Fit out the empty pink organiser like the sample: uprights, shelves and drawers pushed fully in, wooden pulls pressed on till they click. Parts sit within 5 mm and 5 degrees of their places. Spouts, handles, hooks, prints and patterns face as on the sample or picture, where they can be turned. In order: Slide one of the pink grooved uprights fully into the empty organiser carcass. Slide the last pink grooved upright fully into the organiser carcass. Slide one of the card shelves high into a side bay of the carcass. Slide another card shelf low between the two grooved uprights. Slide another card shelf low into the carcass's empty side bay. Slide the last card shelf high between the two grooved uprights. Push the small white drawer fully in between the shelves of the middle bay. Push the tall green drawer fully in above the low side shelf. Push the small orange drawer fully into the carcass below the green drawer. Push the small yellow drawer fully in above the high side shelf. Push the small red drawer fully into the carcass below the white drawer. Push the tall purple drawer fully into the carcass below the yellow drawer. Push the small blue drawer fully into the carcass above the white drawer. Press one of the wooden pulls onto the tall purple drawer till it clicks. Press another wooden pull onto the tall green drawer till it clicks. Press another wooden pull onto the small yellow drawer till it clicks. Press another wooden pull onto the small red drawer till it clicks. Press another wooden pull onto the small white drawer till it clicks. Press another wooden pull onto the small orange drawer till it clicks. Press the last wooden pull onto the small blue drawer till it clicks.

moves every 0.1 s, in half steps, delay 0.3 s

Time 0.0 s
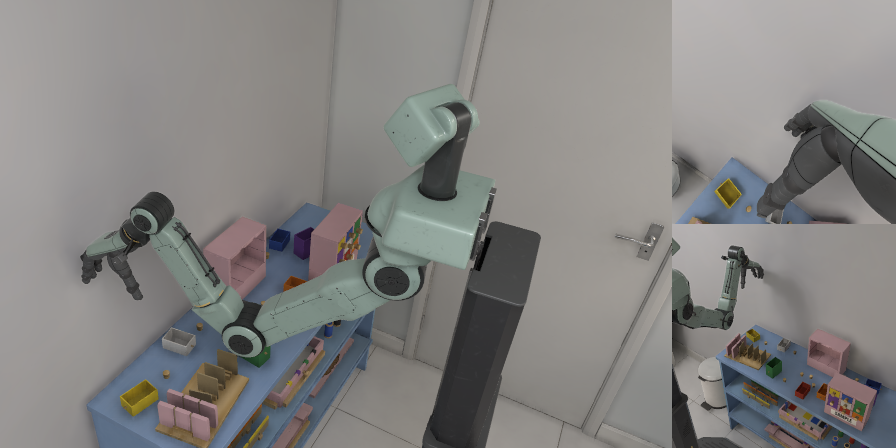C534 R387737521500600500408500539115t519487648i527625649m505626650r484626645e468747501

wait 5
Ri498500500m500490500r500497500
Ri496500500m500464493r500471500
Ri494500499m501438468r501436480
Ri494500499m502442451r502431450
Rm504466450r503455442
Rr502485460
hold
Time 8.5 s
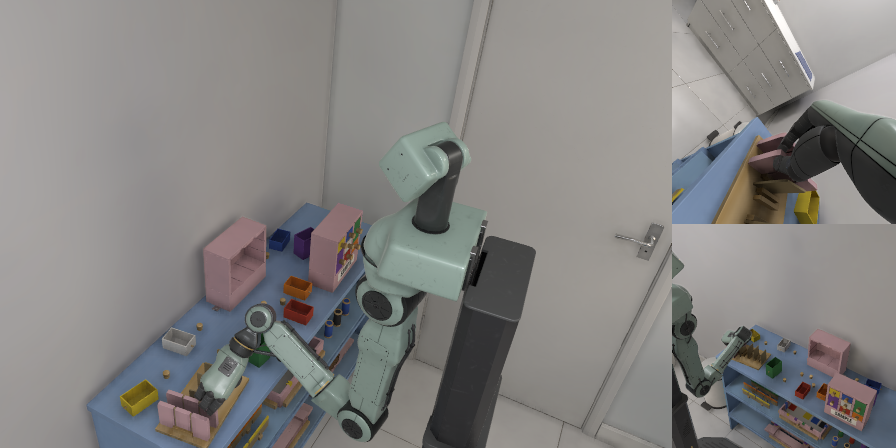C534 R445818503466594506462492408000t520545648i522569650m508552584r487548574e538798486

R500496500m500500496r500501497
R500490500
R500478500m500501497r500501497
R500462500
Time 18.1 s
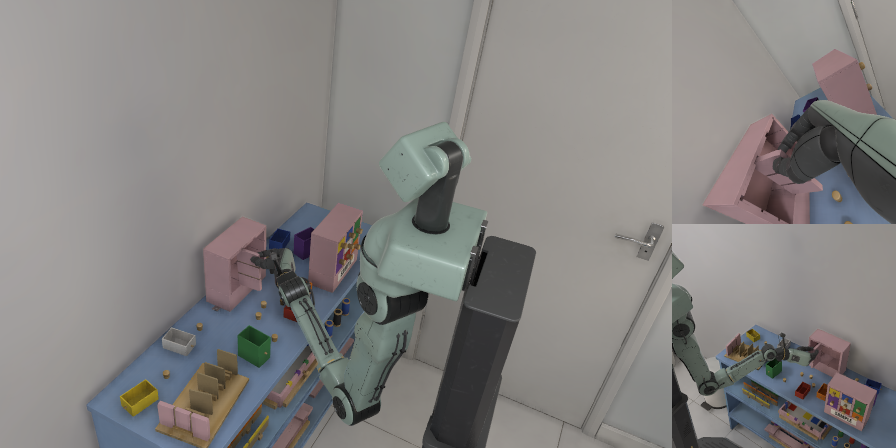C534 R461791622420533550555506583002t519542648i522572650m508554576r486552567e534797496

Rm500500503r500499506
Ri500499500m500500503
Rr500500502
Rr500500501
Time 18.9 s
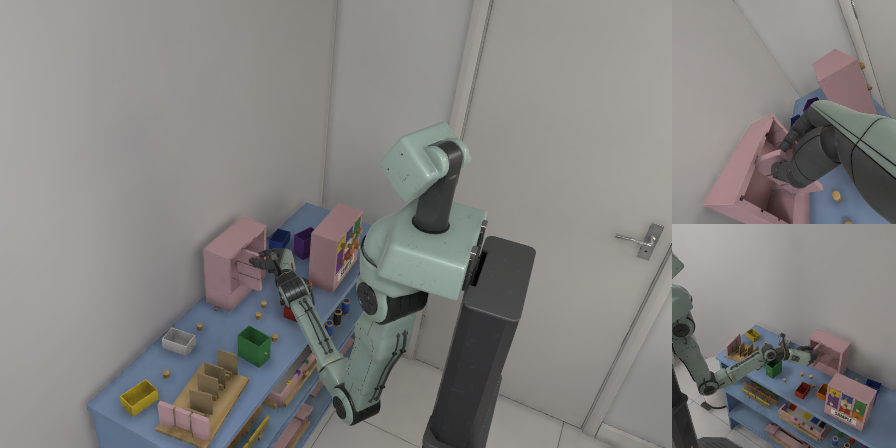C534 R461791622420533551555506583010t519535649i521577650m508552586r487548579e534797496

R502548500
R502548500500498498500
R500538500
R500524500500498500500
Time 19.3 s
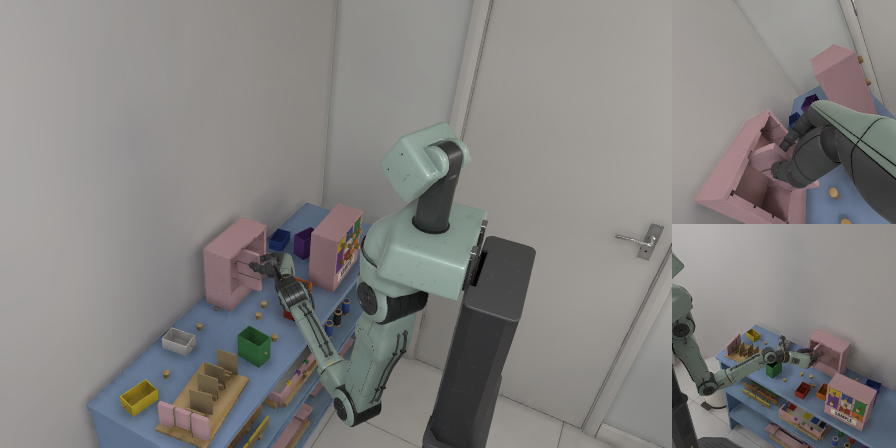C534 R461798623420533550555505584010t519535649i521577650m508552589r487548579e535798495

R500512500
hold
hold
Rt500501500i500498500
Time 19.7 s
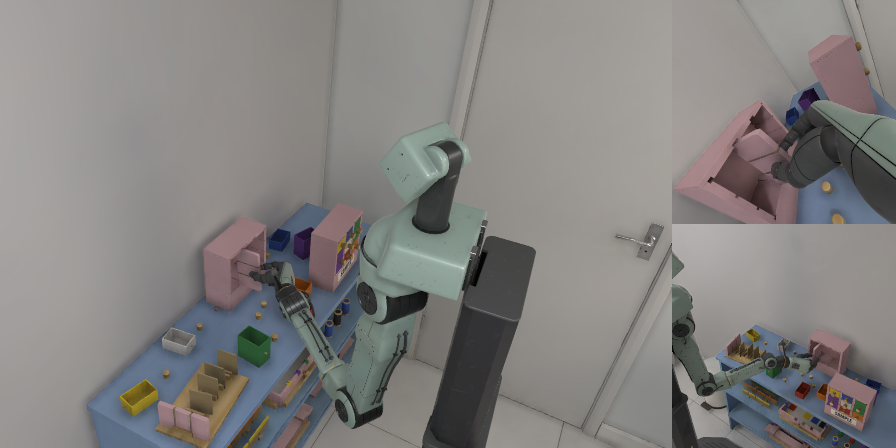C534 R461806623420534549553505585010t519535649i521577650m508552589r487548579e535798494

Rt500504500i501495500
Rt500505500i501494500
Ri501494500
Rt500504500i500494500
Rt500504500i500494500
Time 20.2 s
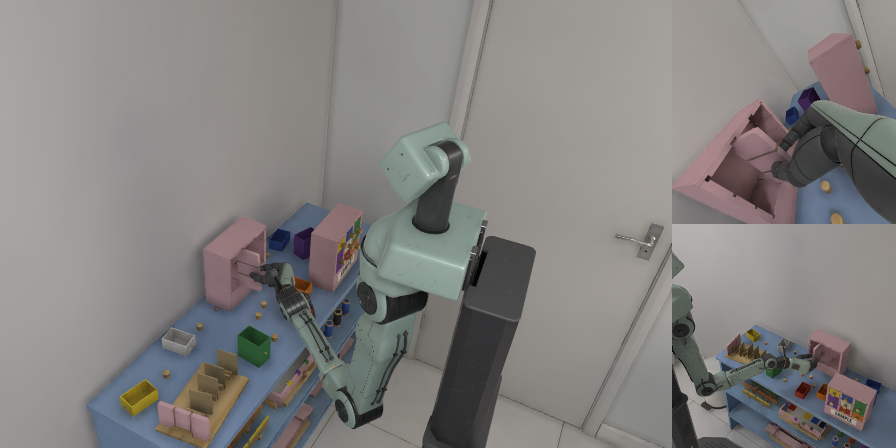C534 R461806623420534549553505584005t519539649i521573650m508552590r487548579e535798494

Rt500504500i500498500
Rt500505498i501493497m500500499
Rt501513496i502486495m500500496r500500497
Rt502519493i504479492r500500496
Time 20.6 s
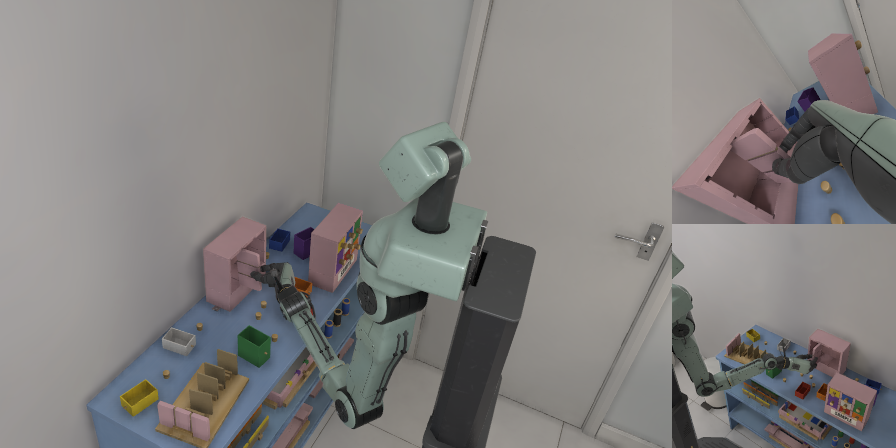C534 R462806623420534549553505584000t519541649i521569651m508552590r487548579e535798494

Rt502520493m500500496
R500500498t502520493i504480492m500500496r500500497
Rm500500496r500500497
Rm500500496r500500497
Rm500500496r500501497
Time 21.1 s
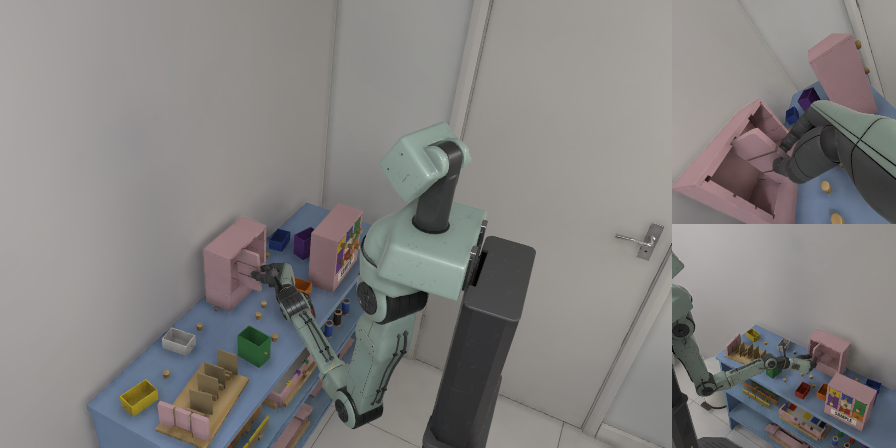C534 R462806623420534549553505584000t520543648i523567650m508552585r487548576e535798494

Rm500500496r500501497
hold
R498500502t501522492i501478490m500501497r500501497
R493500503i501477490
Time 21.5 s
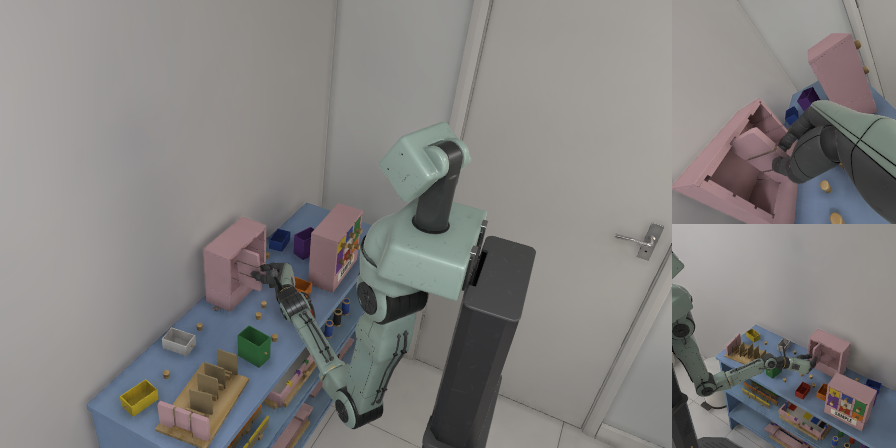C534 R462806622420534549553505584000t521543648i525567651m508553580r487549572e535798494

R485498506r500501498
R476498511t501522492m500501499r500502499
R472500514
R470498514
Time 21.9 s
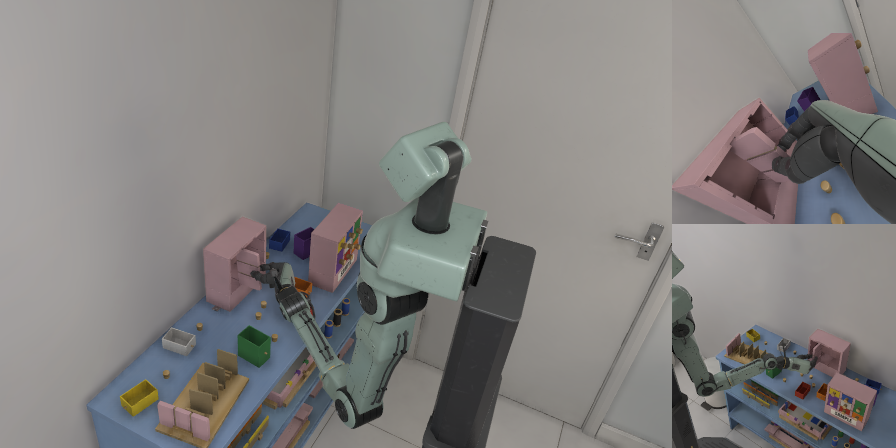C534 R461806623420534549554505584000t521543648i525566650m508553576r487550568e535798495

R472498514
R472496514
R472496512
R477496509t503522492
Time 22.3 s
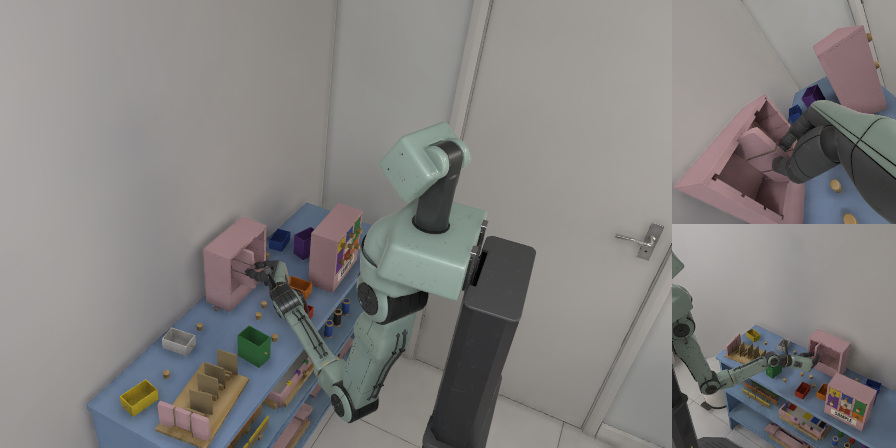C534 R455806626420534549554505584000t521543648i525566650m508554575r487552568e531797499

R483494506
R492494503
hold
hold
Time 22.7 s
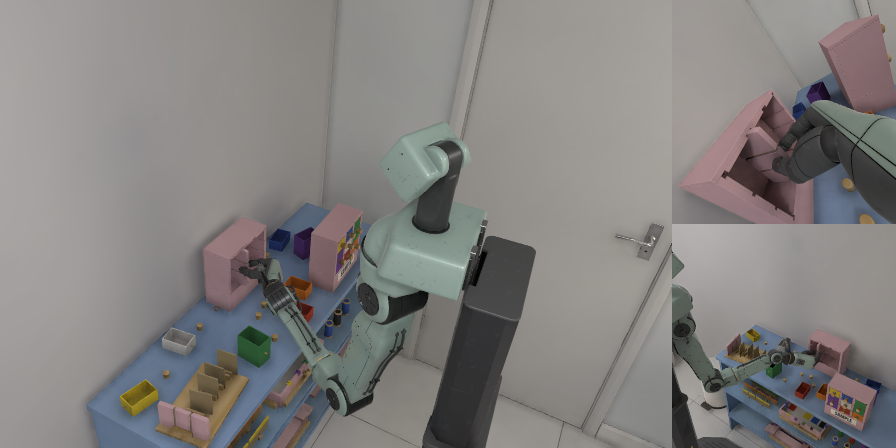C534 R451807628420534549554505584000t521543648i525567650m508554575r487552568e529796502

Rt502514496i500486495
Rt500502499i500498499
Rt500499500i501500500
Ri501500500
Rt501499500i501500500
Rt501499500
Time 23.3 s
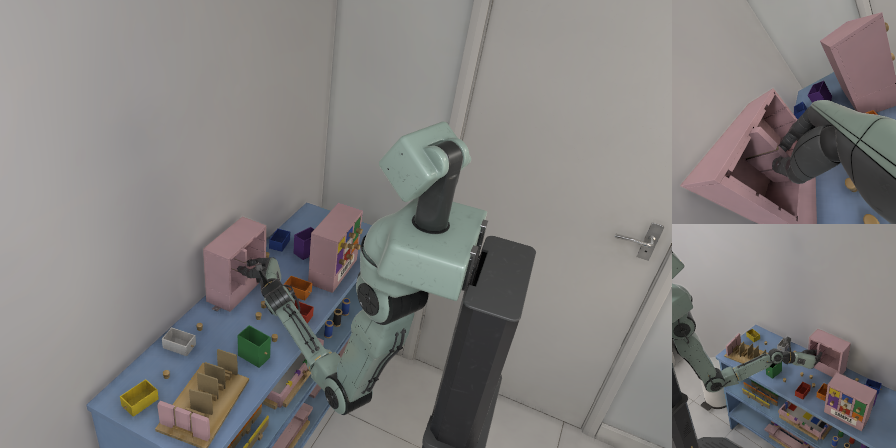C534 R450806628420534549553505584001t520542648i525568651m508554575r487552568e529796503

Rt501496500i500503499
Rt500494500i498508499m500499506r500498505
Rt499496500i497509499m500499507r500497508
Ri496505500m500500507r500497508
Rt499501500i497500500m500500507r500499506
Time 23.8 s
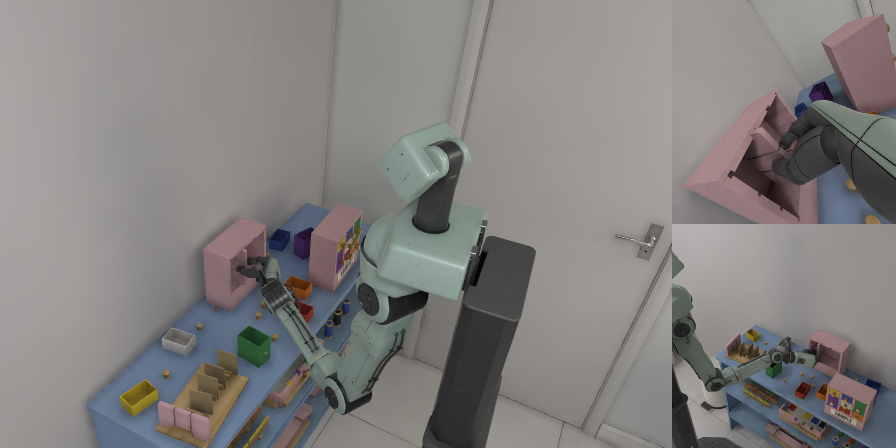C534 R450806629420534549553505585004t521539649i525571650m508554576r487552568e529796503

Rm500499506r500500504
Rm500500503r500500503
Rm500500502
R502500498m500500502
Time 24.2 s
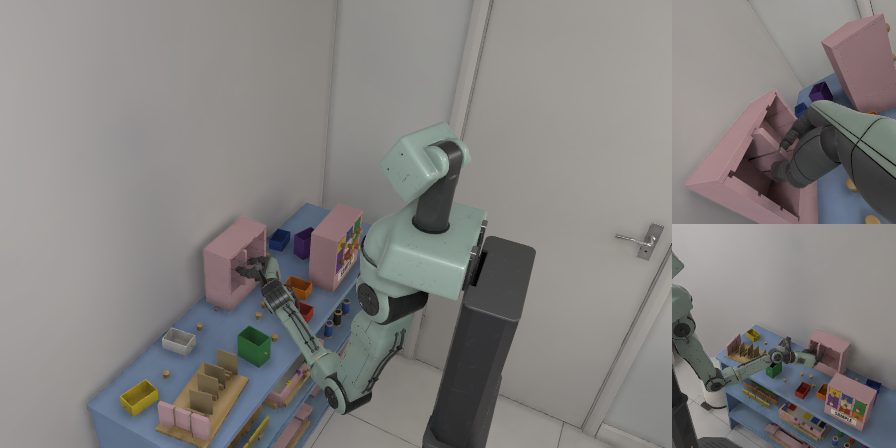C534 R450806628420534549553505584010t520536649i521577650m508553585r487549577e529796503

R507500497
R513500494
R524500489
R531500494
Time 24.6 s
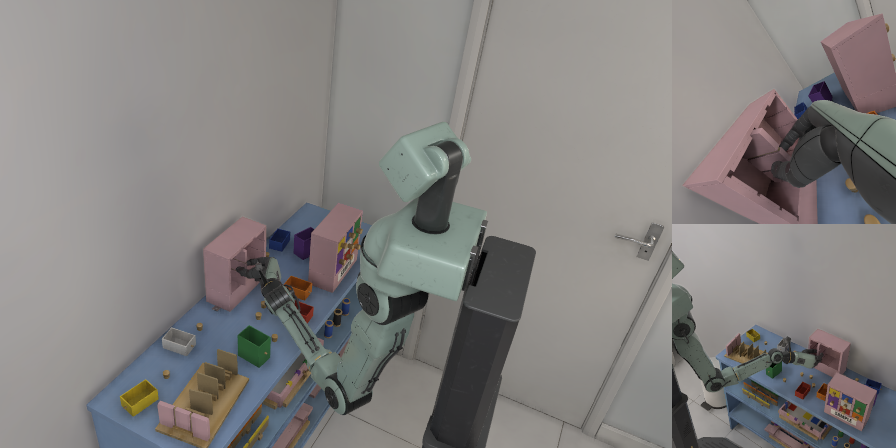C534 R451806628420534549553505584008t520537649i521576650m508553589r487548579e529796502

R529500510
R517500521
R499500520
R490500515
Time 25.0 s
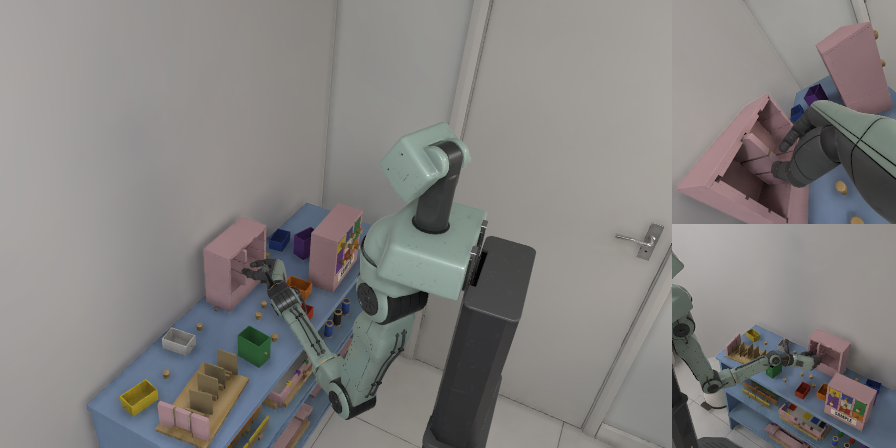C534 R456806628420534549553505584008t520537649i521576650m508553589r487548579e532797500

R489500506
R493500503t500501500
hold
R498500502
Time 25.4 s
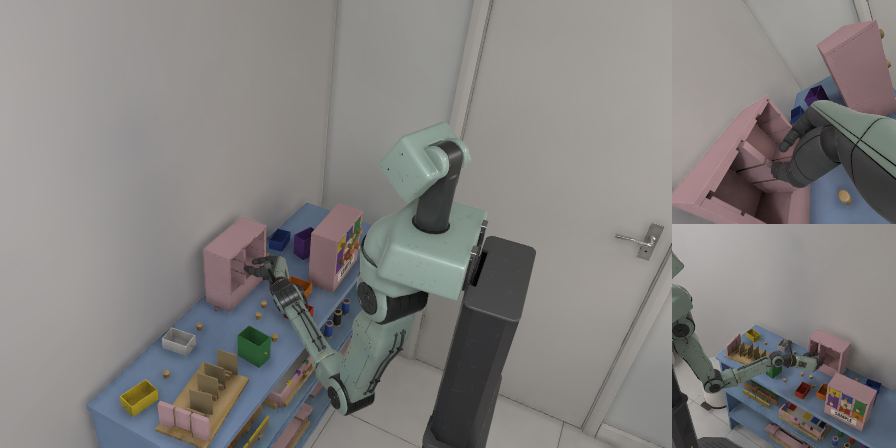C534 R456806631419534549553505585009t519536649i521576650m508553589r487548579e530796503

hold
hold
R493500505t501502500
R487500508
R487502508
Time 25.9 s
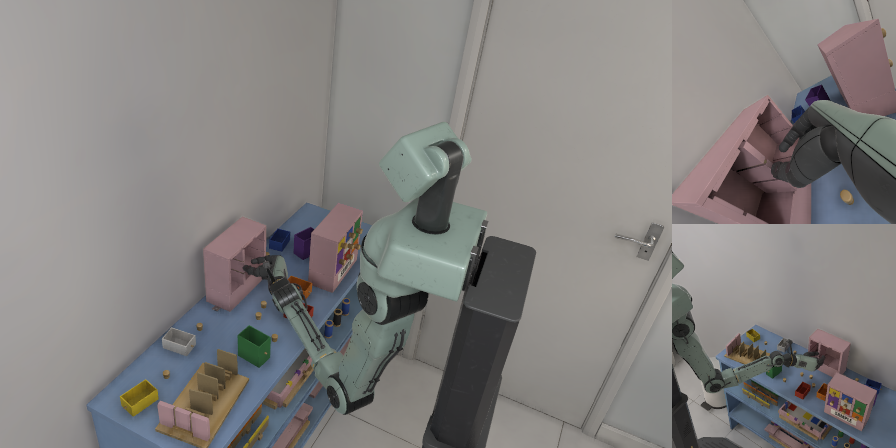C534 R455806631419534549553505585009t519536649i521576650m508553589r487548579e530796503

R489500506
Rt501502499
hold
hold
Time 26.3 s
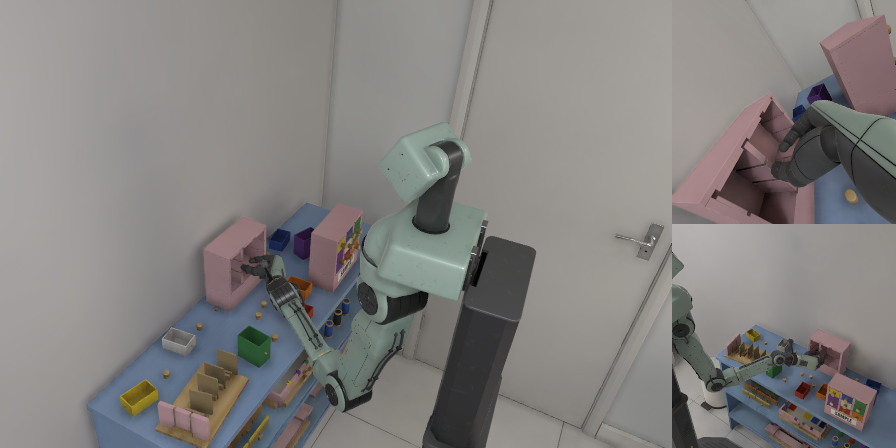C534 R453806632419534549553505585009t518536649i521576650m508553589r487548579e529795504

Rt503502500
R497500504t503499500i500502500
R504500501t503495500i499506500
R515500494t504490500i499509500
R533496485t502486500i499511500
R548492475t499491500
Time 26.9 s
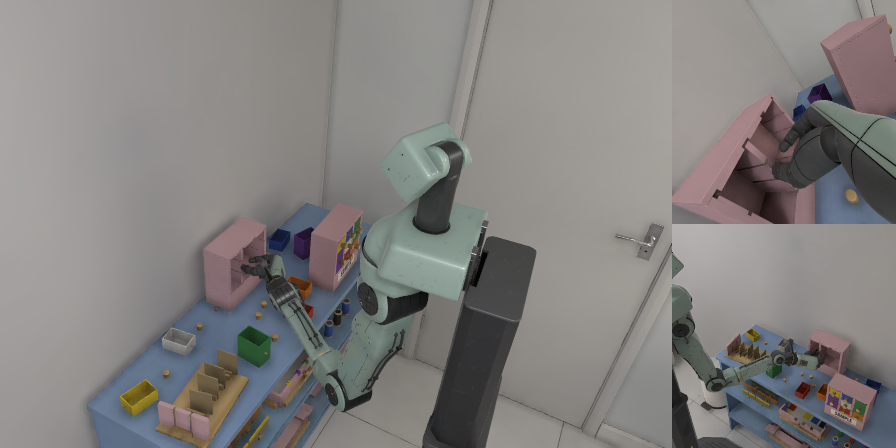C534 R454806632419534549553505585011t519535648i521578650m508553589r487548579e529796504

R555486472
R550480475
R535484483
R520490489
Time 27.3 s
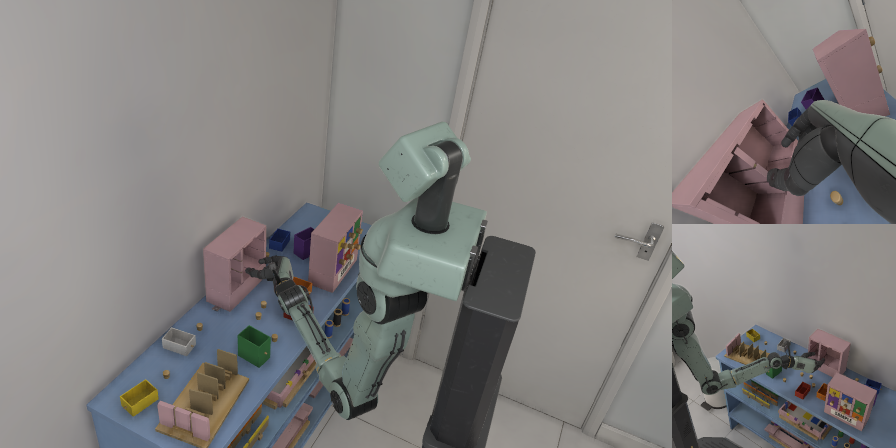C534 R463804627420534549553505584029t520523648i520589650m508553589r487548579e534797497

R509496495
hold
R500500500
hold
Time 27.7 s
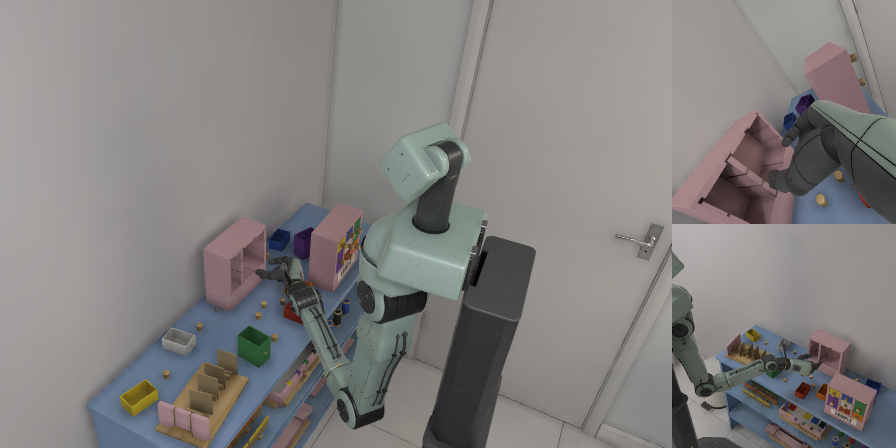C534 R468802624420534549553505584029t520522648i520589650m508553589r487548579e537798493

hold
Rt499497501i501506501m499500505
Rt499486502i502514502m498506526
Rt500475501i506526501m497533551
Rt501473499i506528498m499560552
Rt500478497i505517498m502563532
Ri506511498m502542509
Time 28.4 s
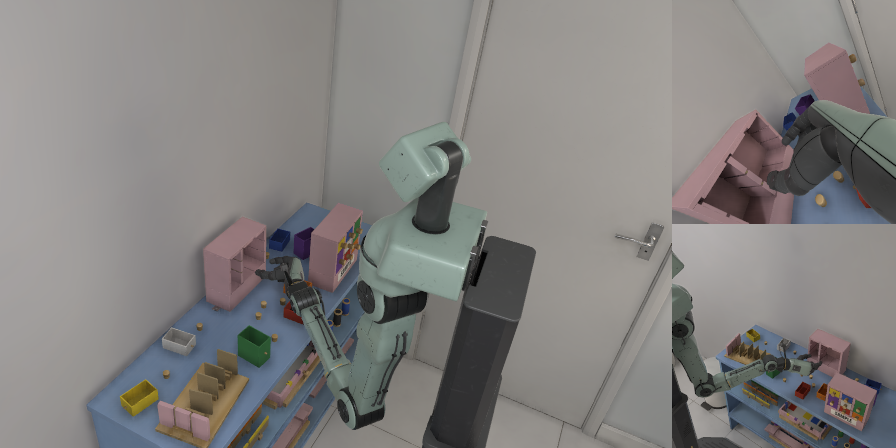C534 R468802624420534549553505584044t519514650i521600652m506554607r487548579e537798493

Rm502519500
hold
hold
hold
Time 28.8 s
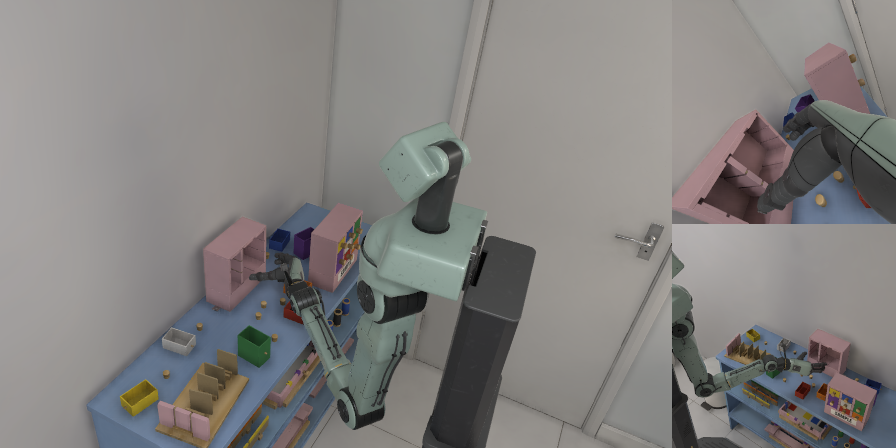C534 R468802624420534549553505584115t519488648i529624650m508621650r487548579e537798493

R497498493503496496500t500506501i500496501m500498500
R494496485505492495500t500510501i500492501m500494500
R488494470509484491500t500512501i500490501m500491500
R484490459514478486500t500511500i500490500m500490500
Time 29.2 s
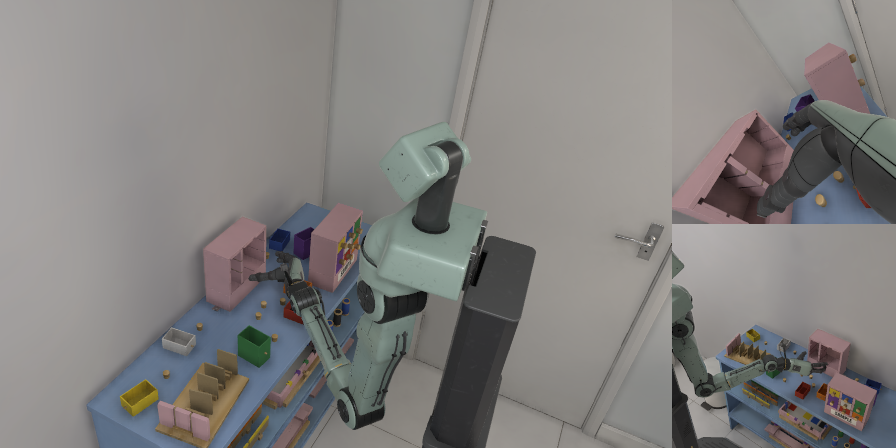C534 R468802624419534548552503585115t519489648i531624649m508625650r487548579e537798493

R481490453517474482500t500511500i500490500m500489500
R477488450519474483500t500511500i500490500m500489500
R477492448518474484500t500511500i500490500m500489500
R477490448518472484500t500511500i500490500m500489500
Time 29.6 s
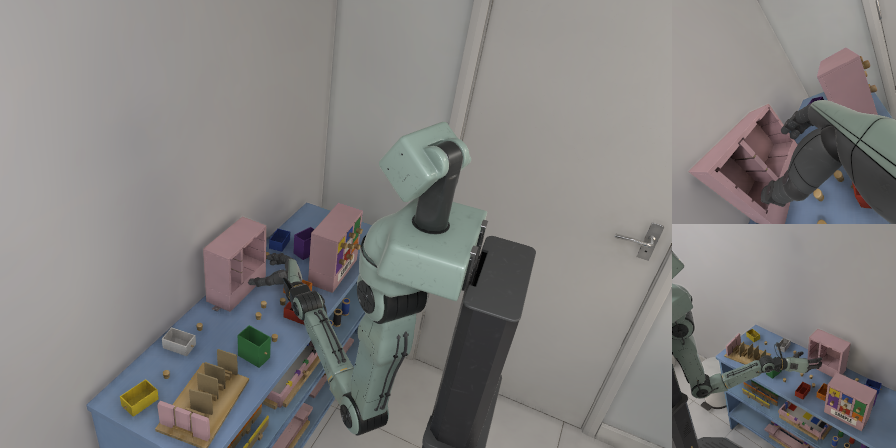C534 R464800615417539539539490592089t519504649i531611650m508613650r487548579e539798488

R477492448519472483500t500511500i500490500m500489500
R475490448521472483500t500510500i500489500m500489500
R476492446520472485500t500509500i500489500m500489500
R477492448520472485500t500508500i500489500m500489500
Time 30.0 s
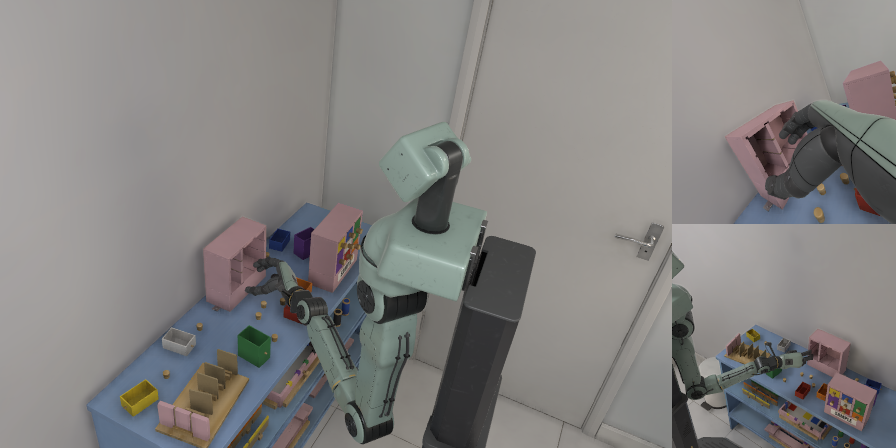C534 R459798604415545529518473595062t519517649i531598650m508599650r487548579e542798483

R477494450518472484500t500509500i500489500m500489500
R477494450518472486500t500509500i500494500m500489500
R479494450520470487500t500503500i500493500m500495500
R481496451520470487500t500503500m500496500
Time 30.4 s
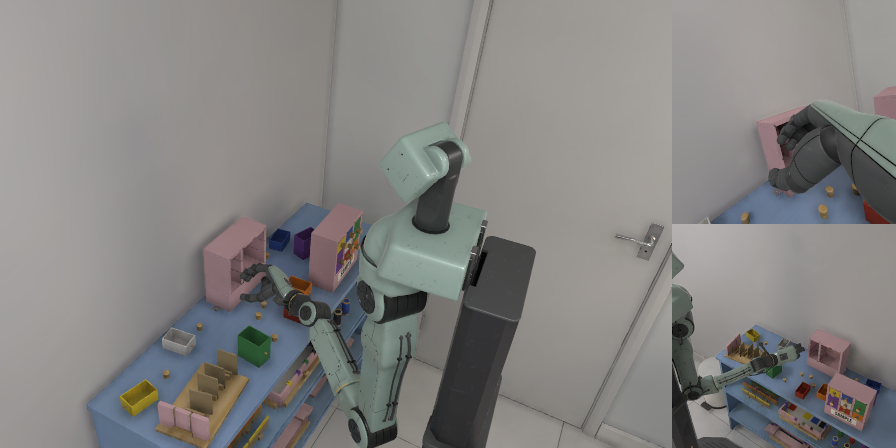C534 R454797592417552519494458590037t519528649i531584650m508585650r487548579e544798480

R481496451520472487500i500497499
R481498451520472487500t501509498i499495498m500495498r500500498
R481498451520470487500t500502500i500500499m500499500r500500501
R481498453520470489500t500503499i500499500m500499500r499500500
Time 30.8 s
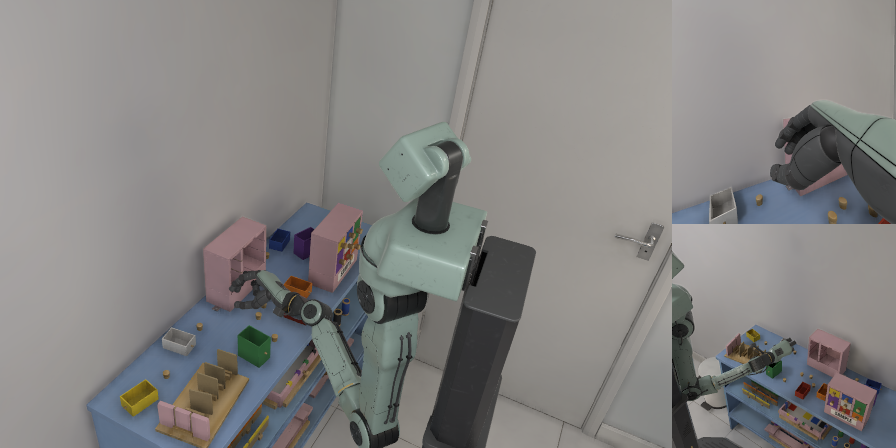C534 R450796580420559510471446579026t519533649i531577650m508578650r487548579e544798478

R483500453520472489500t500506499i500497500m500497500r500500497
R485500453520472489500t500498501i500501501m500501501r500500501
R485500453522470489500r500500501
R482500455522470489500r500500502
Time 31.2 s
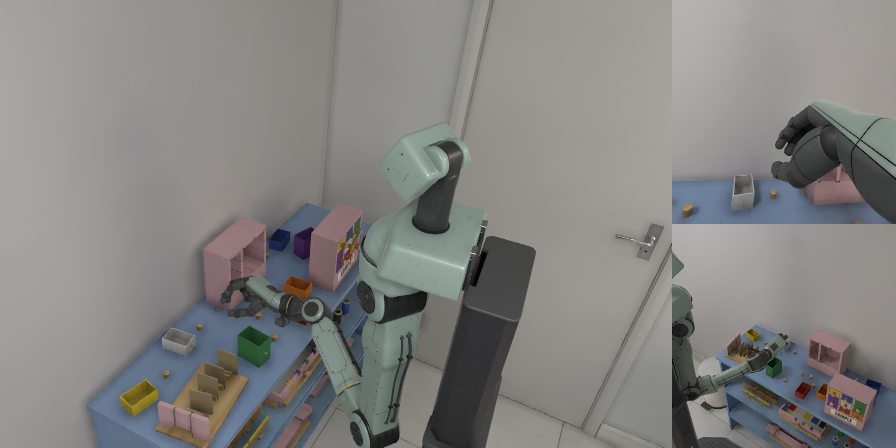C534 R446796569424565503450439561018t520538648i530575649m508575649r486548579e544798478

R482500455520470491500t500498500m500501500
R484500455520470491500
R487502454520472489500
R487502454520472489500
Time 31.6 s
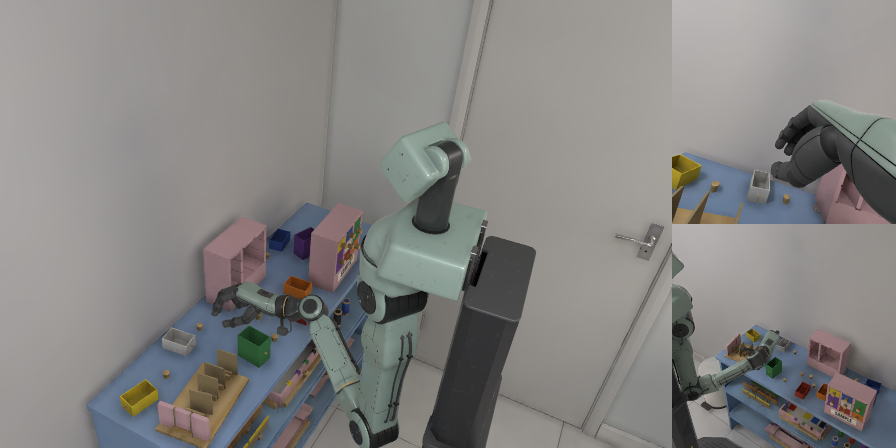C534 R442796559430571499434435537023t520535649i530577650m508577650r486548579e543798480

R486502456520470491500
R484502455520470491500
R484502455520470491500
R487502454522470491500
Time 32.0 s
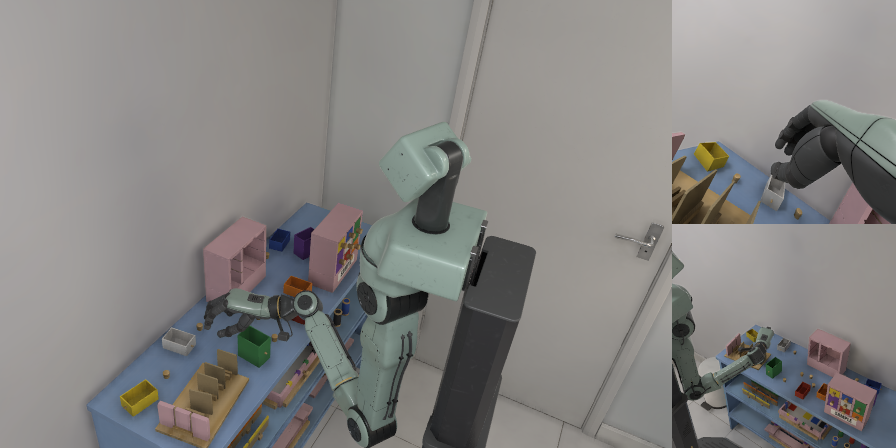C534 R439797548436577496423437511023t520535649i530577650m508577650r486548579e542798483

R487502454522472491500
R487502454520472491500
R488502456520470491500
R488504456520470491500
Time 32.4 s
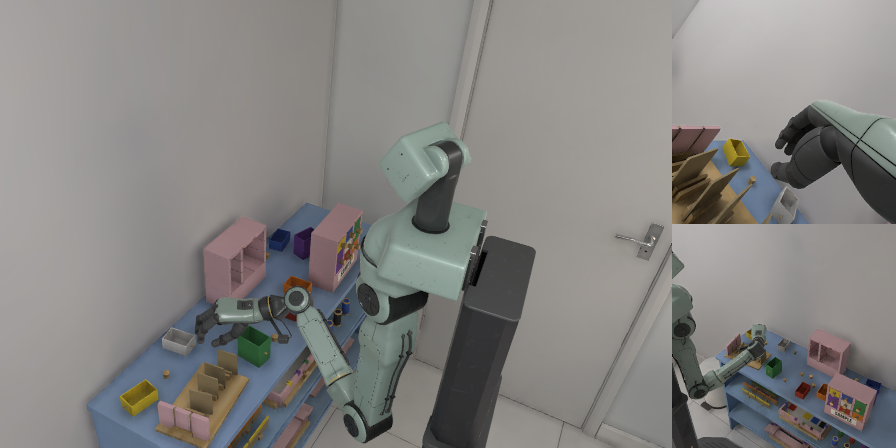C534 R436798538443582496419443484023t520535649i530577650m508577650r486548579e540798486

R486504456519470493500
R487504454519470493500
R488504454522472491500
R488504454522472491500
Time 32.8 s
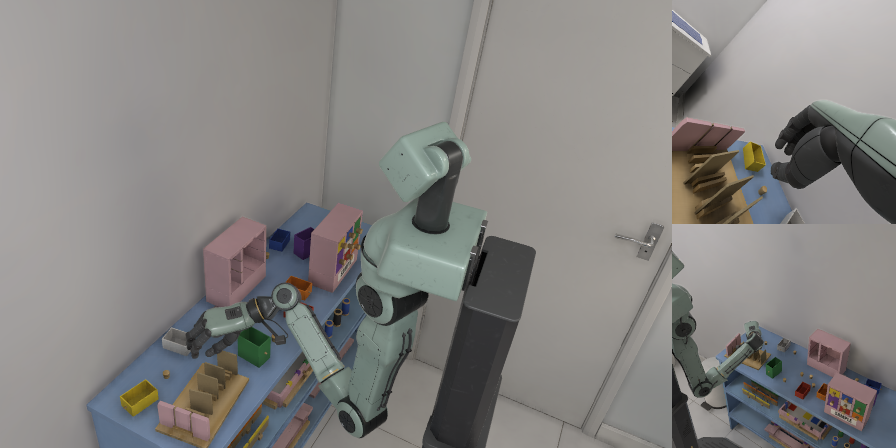C534 R434799528450586497422454457023t520535649i530577650m508577650r486548579e536798489

R488504454520470491500
R486504456519470493500
R488506454519470493500
R488506454520470491500
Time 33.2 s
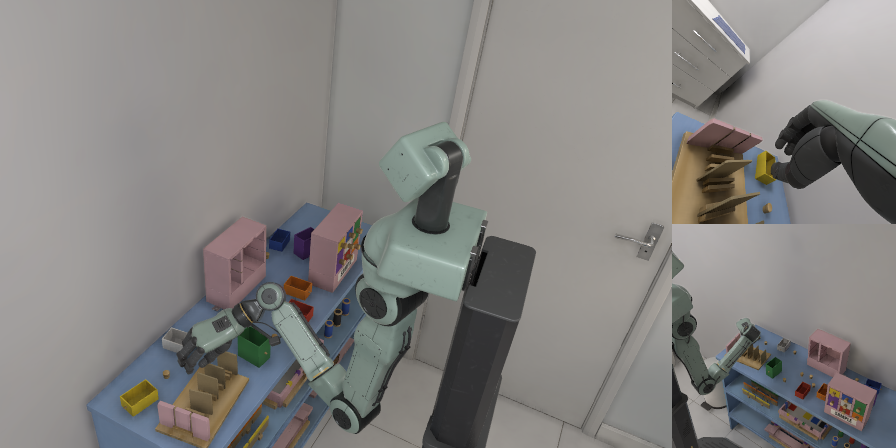C534 R431800518456590502432468434023t520535649i530577650m508577650r486548579e532798492

R488508454520472491500
R488510454519472493500
R490514454519472493500
R490516458517474492500
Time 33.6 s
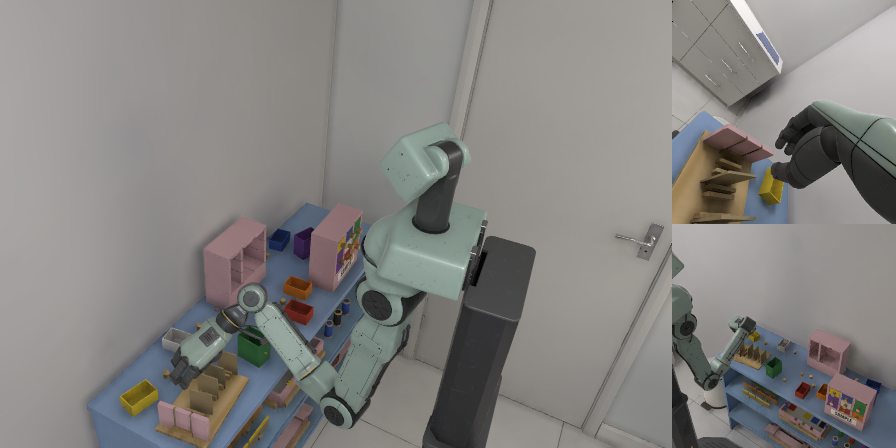C534 R429802508461592507447484417023t520535649i530577650m508577650r486548579e525797494

R492516469513480494500
R497516481508488497500
R499510492504494499500
R500502498
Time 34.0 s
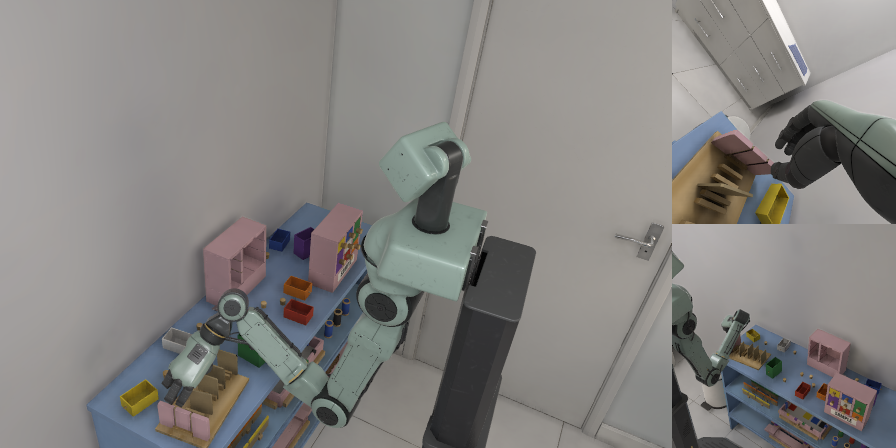C534 R427805500465593512463498407023t520535649i530577650m508577650r486548579e520796493

hold
hold
hold
R500510500
R502522498
